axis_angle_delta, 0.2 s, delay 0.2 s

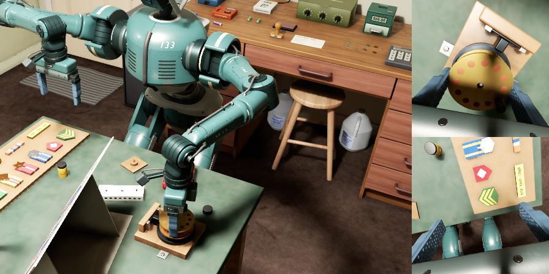R 390 -147 961, 0 0 -100, 0 -100 0, 110. L 572 339 844, 1 0 -100, -95 -31 0, 81. Base. Camera 1350 741 1707, -75 -33 -57, -43 90 5

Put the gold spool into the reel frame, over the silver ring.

right position: 0.0 0.0 0.0
left position: 0.0 0.0 -1.1; gripper: 7.2
base: 0.0 0.0 0.0
